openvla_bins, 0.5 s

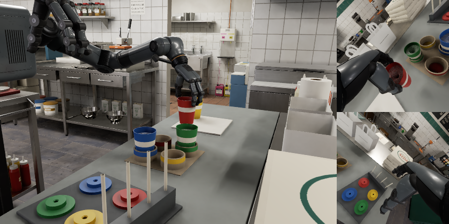R -213 -123 531, -2 96 27, 94 11 -33, 96, tips 17 -13 122, 29 106 123, 6 107 125, -18 107 121. L 70 -44 1048, -2 96 27, -69 -21 69, 64, tips 17 -7 124, 27 -87 125, 6 -86 124, -14 -42 56. Camera 392, 1 -96 -26

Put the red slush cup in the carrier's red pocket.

128 128 128 128 128 128 255 128 128 128 128 128 128 128 128 128 128 128 128 72 117 68 127 190 145 130 128 128 128 128 128 128 128 128 128 128 128 128
